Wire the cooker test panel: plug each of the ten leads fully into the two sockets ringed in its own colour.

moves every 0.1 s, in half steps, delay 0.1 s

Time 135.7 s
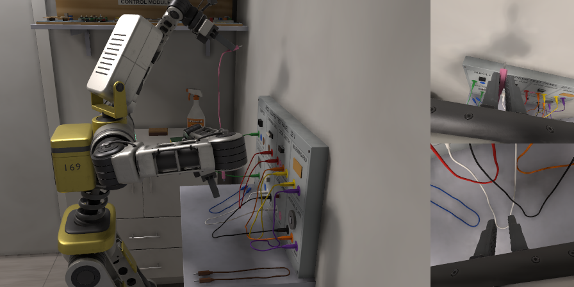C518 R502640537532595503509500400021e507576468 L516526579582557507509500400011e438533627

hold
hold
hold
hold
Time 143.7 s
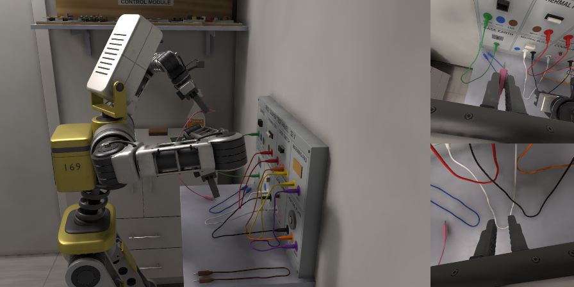C518 R502640537532595503509500400021e507576468 L494584585560580505509500400011e432550647

L500602526499500513500
L498600531500500515500
L494600539499500520500
L493598546498500522500
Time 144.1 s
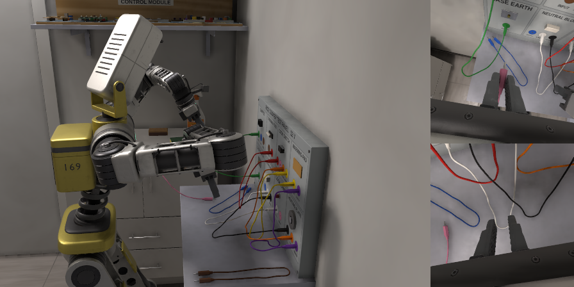C518 R502640537532595503509500400021e507576468 L493607592550586505509500400011e433560652

L489592552497500525500
L487588559497500525500e470544521
L485584564498500527500
L483578565499500529500
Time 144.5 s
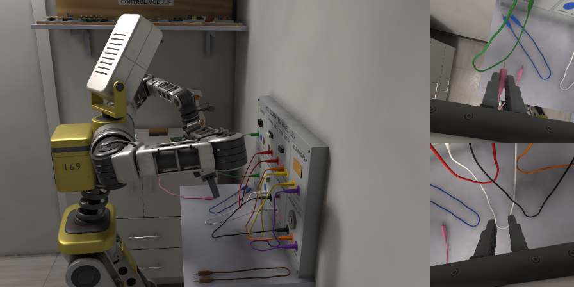C518 R502640537532595503509500400021e508576468 L491627604533594503509500400011e428572658

L485566558497498525500
L488550544499498520500
L495528524500500511500
L499508507
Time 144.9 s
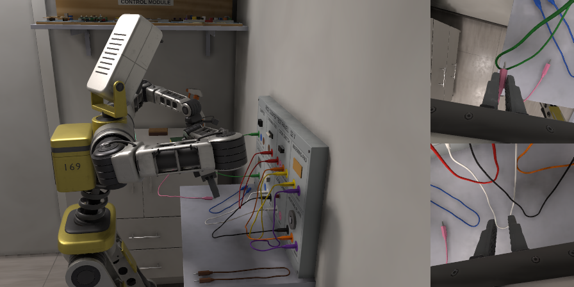C518 R502640537532595503509500400021e508576468 L488640615516599501509500400011e424579660

hold
hold
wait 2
L502500499
L502498499
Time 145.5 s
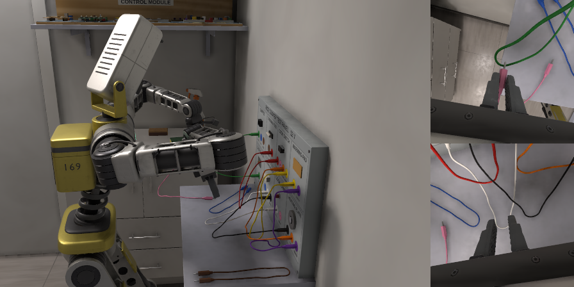C518 R502640537532595503509500400021e508576468 L488640615516599501509500400011e424579660

hold
hold
hold
R494510526500500496500
R488520555500500489500
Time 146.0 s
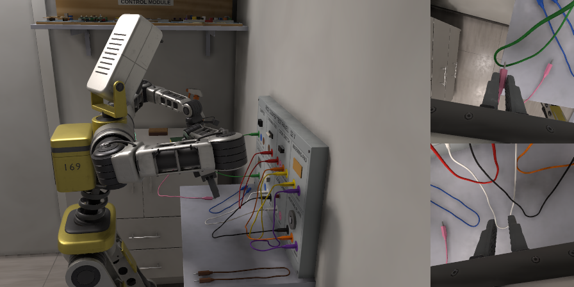C518 R502640537532595503509500400021e508576468 L488640615516599501509500400011e424579660

R482530579500500485500 L501502502
R480534593502502484500
R477536598502500484500
R477536598503500481500
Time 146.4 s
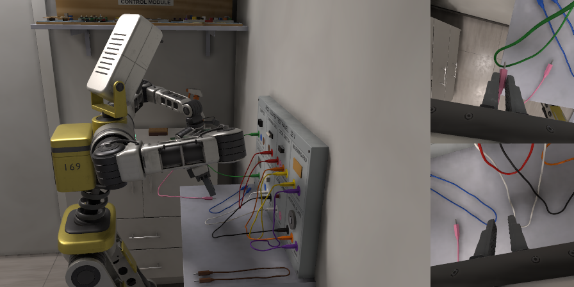C518 R499646553541591503508499400021e508579489 L488640615516599501509500400011e424579660

R477536598503500481500
R479534595502500484500
R482528583503500486500
R487522564502500488500
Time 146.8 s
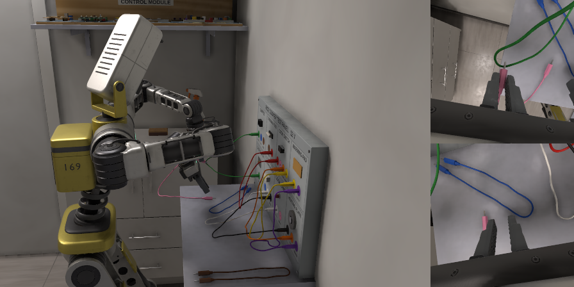C518 R494654574552585504508499400021e501585513 L488640615516599501509500400011e424579660

R492512533501500493500
R497504510
hold
hold
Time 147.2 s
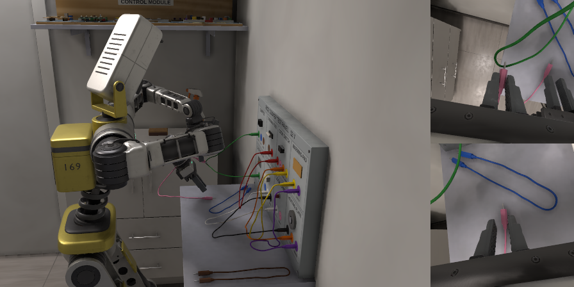C518 R492657583557582504508500400021e495588522 L488640615516599501509500400011e424579660

hold
hold
hold
R502500499
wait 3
R509520501
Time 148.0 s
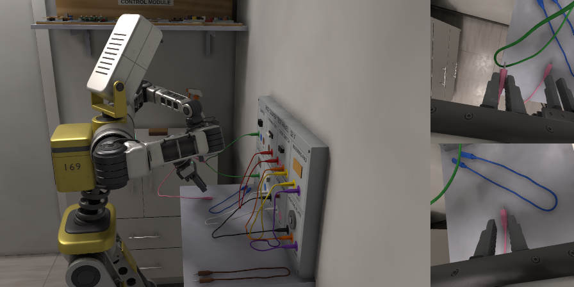C518 R492657583557582505508500400021e496588522 L488640615516599501509500400011e424579660

R517542499
R517546499e501538497
R513538499e503546492
R506522500e503530492
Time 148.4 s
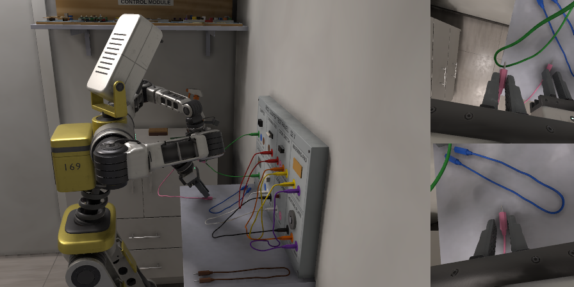C518 R495664583557582504508500400021e496592522 L488640615516599501509500400011e424579660

R502508499500500500480
hold
hold
hold
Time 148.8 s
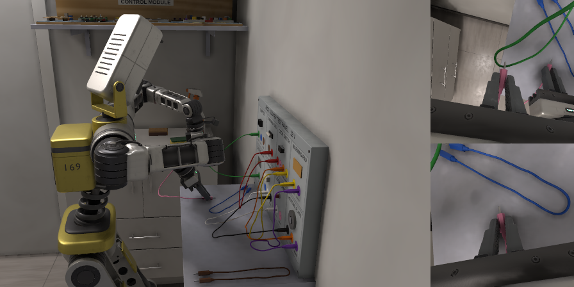C518 R496667583557582505508500400012e496596521 L488640615516599501509500400011e424579660

R497496499
R489474500
R481448501
R475430502501498508500 L498498501
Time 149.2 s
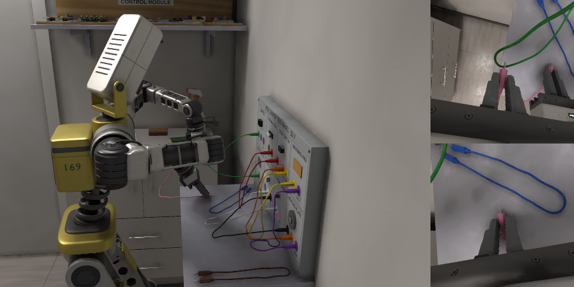C518 R494663583557582504508500400012e496595521 L488640615516599501509500400011e424579660

R477420501501498517500 L497498499499500498500
R485412500499500529500 L495496498497500497500
R490406496501498539500 L494494496497500497500
R494406481502498542500 L494486481496500495500
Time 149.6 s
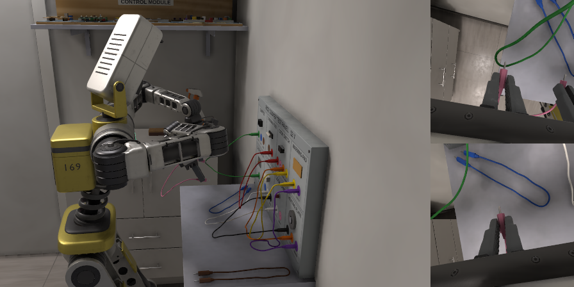C518 R490645583543590505509502400012e499587518 L487640615517598500509498400011e423579660

R499414461503498540500 L498476458493500494500
R504446440506498530500e532502420 L502464432493500492500
R505478422508498519500e532516409 L506456413493500492500e549462482
R507500413508500510500e525520403 L508452404493498494500e563450474
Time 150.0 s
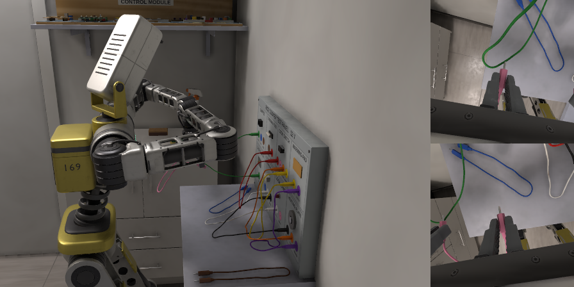C518 R490629573518598510510508401012e505583503 L487634604523597495509493401011e425578660

R509508412506500504500 L507452402493498494500e568448466
R507512413506500504500 L507454402493500492500e566452460
R507510413508500503500 L508454404493500492500e563452455
R507510413508500503500 L509452406493500492500e560452447
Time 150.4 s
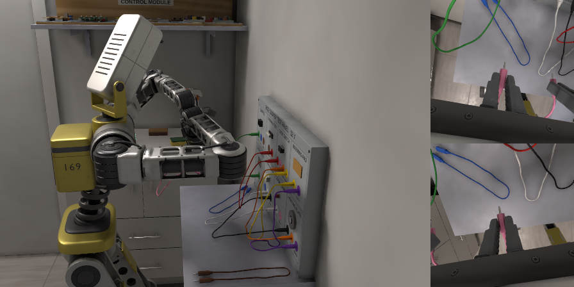C518 R492631553514598516510515402012e509587481 L489623582528596491510488401011e439567652

R508510415506500504500 L509452406493500492500e554452443
R508512415506500504500 L508452404493498492500
R507510413508500503500 L510452403493498492500
R507510413509498505500 L508452404493500492500
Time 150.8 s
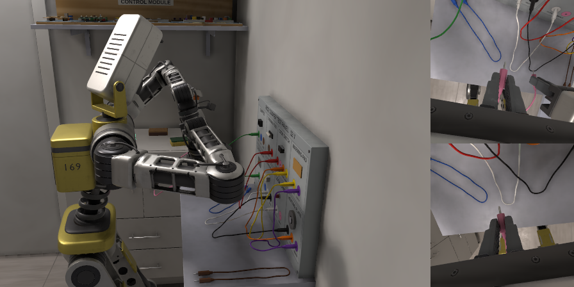C518 R493633534512597522509521403012e506591457 L491612561533593487510483402011e452556640

R510510414506498504500 L509454406494500492500
R515508416507500501500 L515454405494500492500e528458421
R522508422510502498500 L525456408492498490500e523464424
R546510442513506490500 L547462420488498487500e524482438
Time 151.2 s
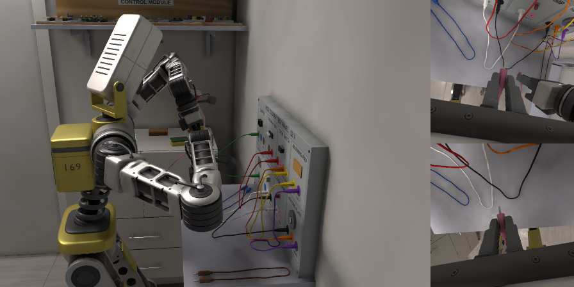C518 R496635515510595528509527404012e493594432 L494602540539591483509478403011e460547623

R573508468516510481500 L574470437487496484500e526498453
R594504496519514473500 L596484461487494484500e525512470
R602502517521516466500 L606496478487496484500e524522484
R605500528520516464500 L610500489486496482500e524528490
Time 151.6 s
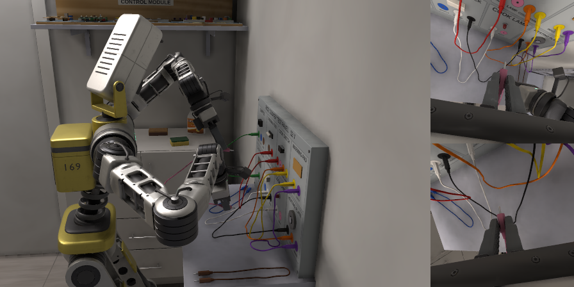C518 R513636510528588539507538408012e480595420 L511597528549584476510468406011e466545611

R604502531521516466500 L610504494486494482500e525530492
R592520525516514472500 L598522497489496485500e526534489
R577540520513510479500 L582542501493496488500
R555552514 L558556504
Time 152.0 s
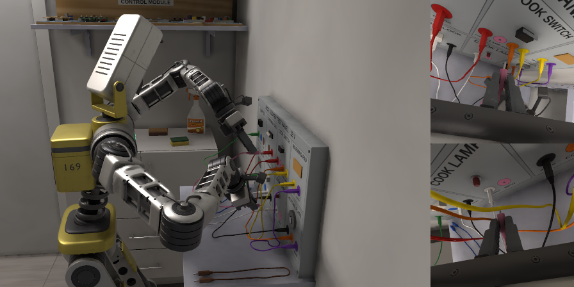C518 R534640516551574545508548413012e482600422 L533600526559576471508459409011e471552608

R533554508503502497500 L536556505
R514534503 L517534504
L503512503
hold
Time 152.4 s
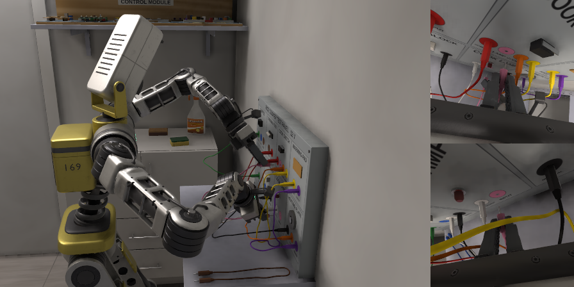C518 R540648517554571546508550414012e484605425 L540609526561574471508458410011e475558607

hold
R501500502
hold
hold
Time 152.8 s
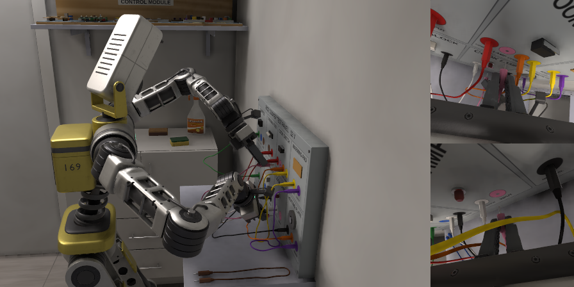C518 R540648517553571546508550414012e484605425 L539609527561574471508458410011e475558607

L501500502
hold
hold
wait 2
R517500499 L516500502
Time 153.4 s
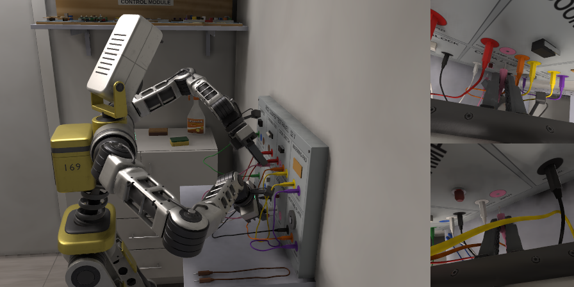C518 R540648517553571546508550414012e484605425 L539609527561574471508458410011e475558607

R533502497 L532500504
R536502498 L534502503
R527500502 L525500503
R522498502 L521498504e502502495
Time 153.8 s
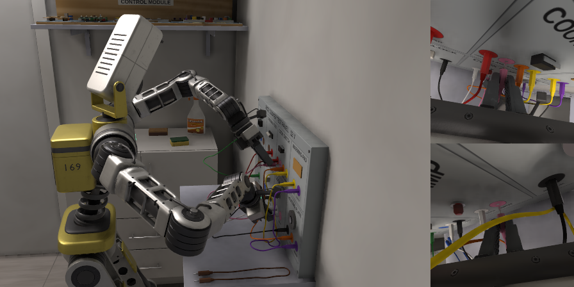C518 R545649517553571546508550414012e486605427 L544609527560574471508458410011e477561606

R524498501 L526498505e502502495
R528498499501500497500 L530500505e504504494
R530498500 L533500506e504506494
R537498500 L540500507e505508491
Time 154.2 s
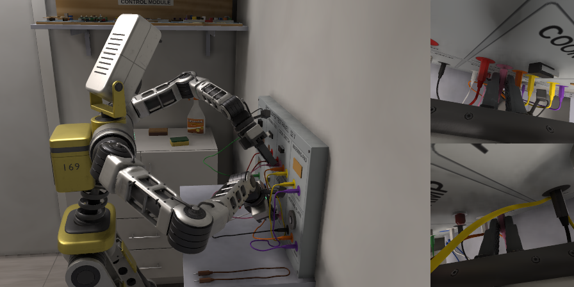C518 R548648517552572546508550414012e487605428 L547609527559575471508458410011e477561605

R539498501 L542500507e503506492
R537498500 L540498507
L538498508
R528498499 L531498507
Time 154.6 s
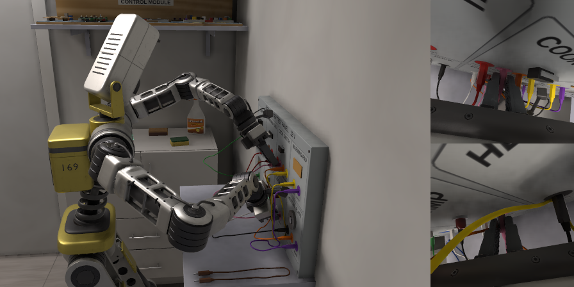C518 R549649518551572547508550414012e488605429 L548609527558576471508459409011e478562604

R519498499 L522498506
R510498498 L513498505
R503498497 L506498504
R501498497 L504498505
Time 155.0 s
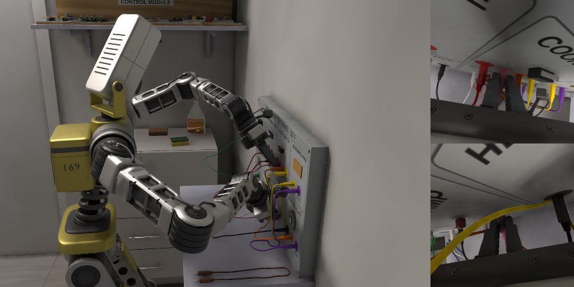C518 R549649518552572547508550414012e487605428 L548609527558576470508458410011e478562605

hold
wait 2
L500500500500500500500
hold
hold
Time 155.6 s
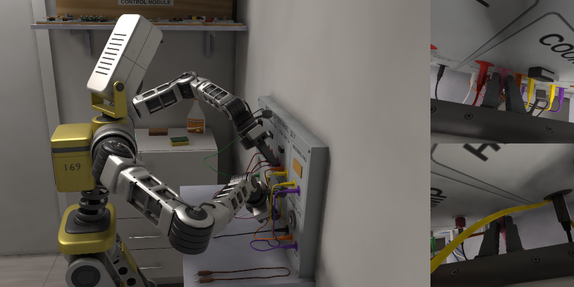C518 R549649518553571547508550414012e487606428 L548609527559575470508457410011e478562605

hold
R501498497500502500510 L500500500500500500510
R501498497500502500509 L500500500500500500509
hold
hold
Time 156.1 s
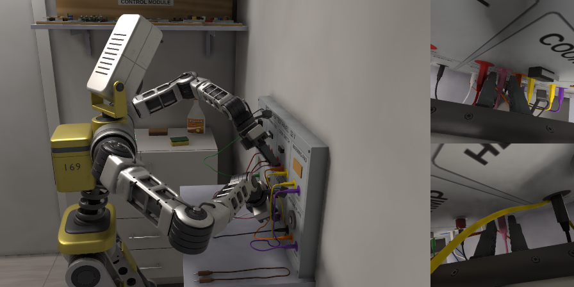C518 R549648517553571546508550414021e487606428 L548609527559575470508457410020e478562605

R497500499 L498498501
R483488490 L483486507501498497500
R462472481498498501500 L465468514
R434468475492496506500 L446462520506498500500
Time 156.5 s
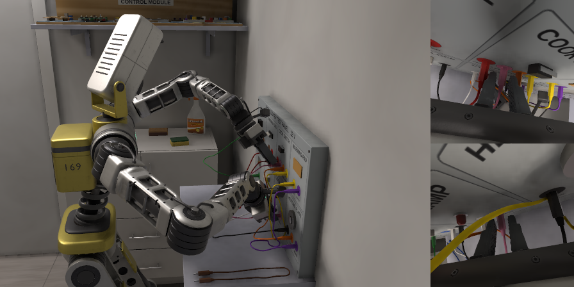C518 R547647516553571546508550414021e486605427 L545607528561574471508458410020e477560606

R411476474484494513500 L434468525514496503500
R400486476478492520500 L434480529521490504500e470450501
R392494479471488525500 L437488537524486505486
R399496485469488524500 L441500557525476507500
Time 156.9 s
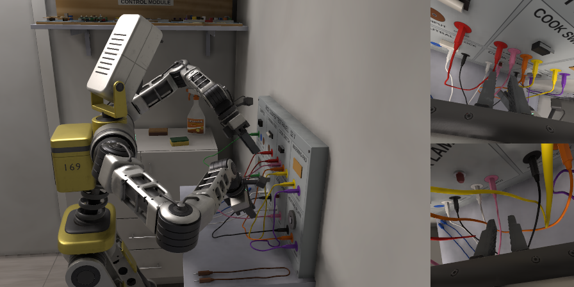C518 R527642510543582539508539408021e481600421 L532601534561578483514469406020e471552610

R410494491468492522500 L444510584523464510500
R430492498470496517500 L451516598521456509500e470470512
R449492502475496512500 L459522605516452508500e474476515
R458492502477498512500 L463528606515450509500e480488519
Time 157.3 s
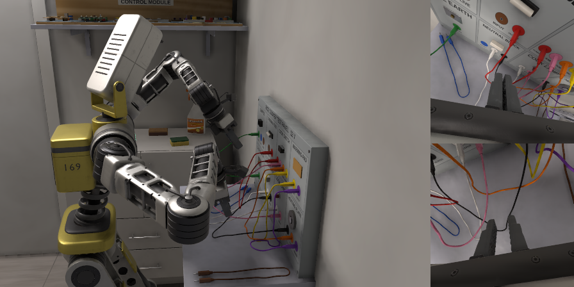C518 R510640509529593521509519402021e486597425 L520603552556582512541485410003e465544611

R460492503478498509500 L465532605513452510500e486496519
R465492504481498508500 L470546595512456508500
R470492501483500507500 L473564582511462506500
R480494499487500505500 L482582557509472505500
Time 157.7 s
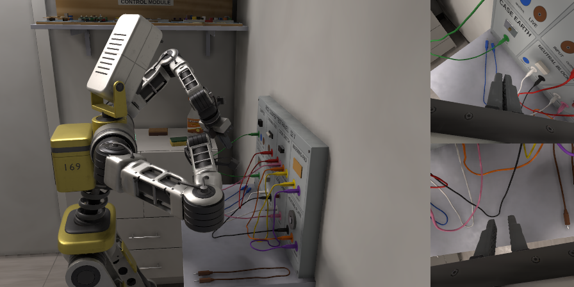C518 R501638509523597507509505401021e494596433 L513612574543582537569496428003e461543616

R489496500493498503500 L493594535506484504500
L502602516503492501500e538542487
L505604507e540546481
L509604505500498500500e540552481
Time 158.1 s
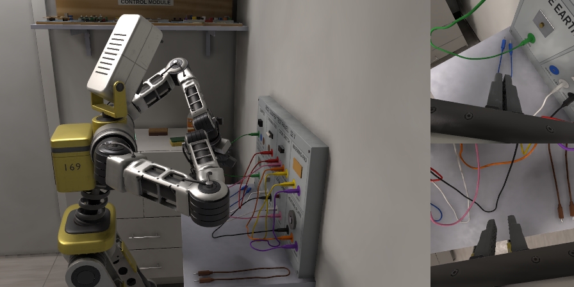C518 R499638509521598502510500400021e497595437 L512633581537582544577500437003e468551616

L512602508
L527582528e523568519
L545556553e505568550
L558534573e491558562
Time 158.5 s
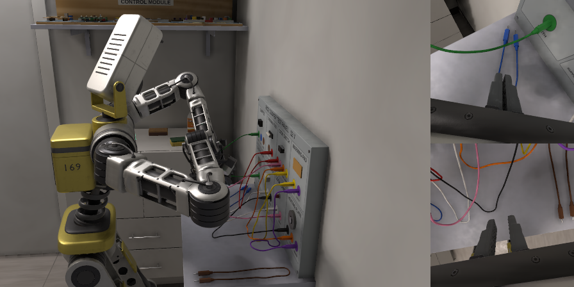C518 R499638509521598502510500400021e496595437 L516652586536582545578500437003e475564614

L562520578500500500517e484544556
L556512568e484530541
L544508553e490518523
L526502532e493506514
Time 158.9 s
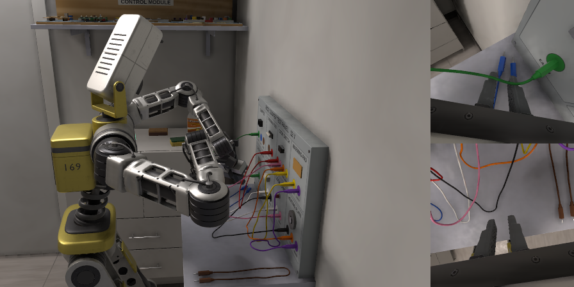C518 R499638509521598502510500400021e496595437 L529657601536582545578500437019e473574626

L512500513e496498506
hold
hold
hold
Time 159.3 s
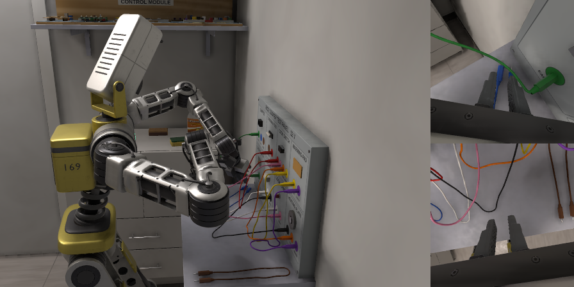C518 R499638509521598502510500400021e496595437 L531657604536582544578500437019e472575627

hold
hold
L507520512500502500497e499524509
L511540521500504500500e495542519
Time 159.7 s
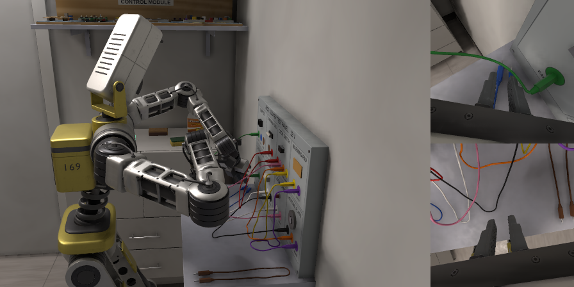C518 R499638509521598502510500400021e496595437 L531658604537582544577500436018e472575627

L509548522500504500500
R500500500 L507540512
L503522503
hold
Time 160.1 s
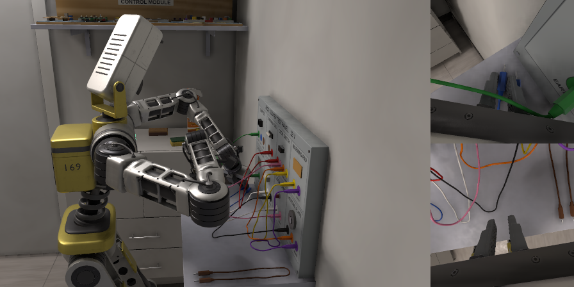C518 R499638509521598502510500400021e497595437 L533667608537582544576500435016e472583630

hold
L499502498498500501484
hold
hold
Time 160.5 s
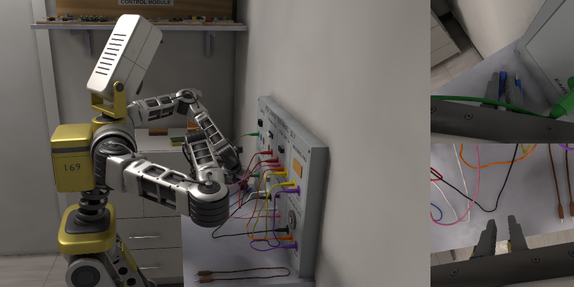C518 R499638509521598502510500400021e496595437 L533667608538582543576500435011e472583630

hold
L498498496
L490480487
L478460472
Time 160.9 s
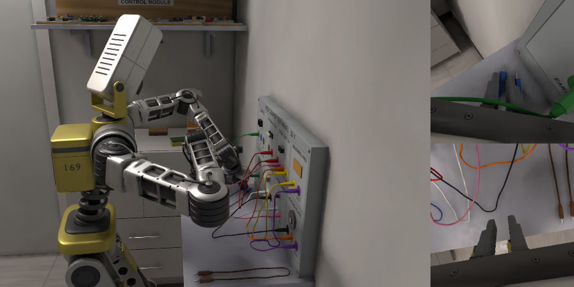C518 R499638509521598502510500400021e496595437 L532666607537582543576500435011e472583630

L459458448
L447466429e512474476
L442464422502502499500
L446454427502504499500
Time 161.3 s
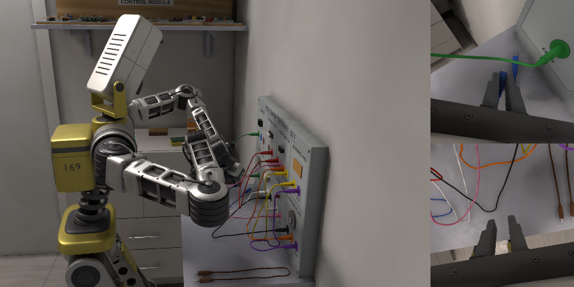C518 R499638509521598502510500400021e496595437 L523658595538582543575500434011e472578628

L465430445503508497500
L486406467502514495500e485442495
L502394484502516495500e473434507
Re501492502 L508390493503518492500e467440514
